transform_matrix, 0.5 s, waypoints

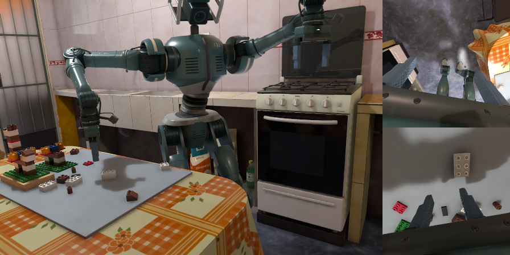R 193 -499 86, 0 0 -100, 100 -6 0, 49. L 515 213 374, 0 0 -100, 0 -100 0, 110. Base. Camera 1267 -522 411, -91 35 -23, 37 93 -6
right matrix: 0.065 0.998 0.000 0.193 0.998 -0.065 -0.001 -0.499 -0.001 0.001 -1.000 0.086; gripper: 0.049
left matrix: 1.000 0.000 0.000 0.515 0.000 -1.000 -0.001 0.213 0.000 0.001 -1.000 0.374; gripper: 0.110
base: 0.000 0.000 0.000

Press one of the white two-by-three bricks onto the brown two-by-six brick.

right matrix: 0.226 0.974 0.004 0.239 0.974 -0.226 0.003 -0.463 0.004 0.003 -1.000 0.055
left matrix: 1.000 0.000 0.000 0.515 0.000 -1.000 -0.001 0.213 0.000 0.001 -1.000 0.373
